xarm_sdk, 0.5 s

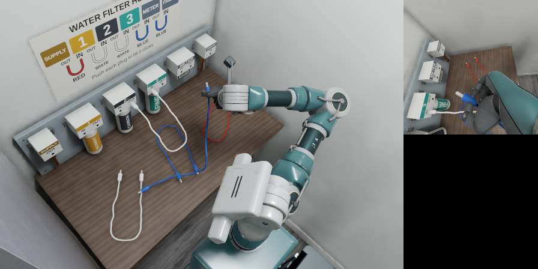R 455 -298 1122, 77 21 -60, -13 -87 -47, 1, tips 20 35 106, 19 57 107, 6 45 63, -10 43 56, -22 42 51. Base. Camera 29 258 1916, 34 -45 -83, -71 -70 9
arm.set_servo_cartesian([454.9, -298.4, 1121.8, -142.1, -40.4, -35.3])
arm.set_gripper_position(11)
arm.move_thumb(20.0, 34.5, 105.7)
arm.move_index(18.5, 56.8, 107.4)
arm.move_middle(6.4, 44.8, 62.9)
arm.move_ring(-10.1, 42.6, 56.0)
arm.move_little(-21.8, 41.9, 50.7)
base.move(0.0, 0.0, 0.0)

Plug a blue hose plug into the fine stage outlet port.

arm.set_servo_cartesian([461.3, -336.2, 1021.7, -150.8, -28.6, -18.3])
arm.set_gripper_position(0)
arm.move_thumb(20.9, 51.9, 95.7)
arm.move_index(22.5, 40.0, 96.5)
arm.move_middle(6.5, 44.6, 62.5)
arm.move_ring(-10.5, 42.1, 55.7)
arm.move_little(-21.2, 41.2, 51.2)
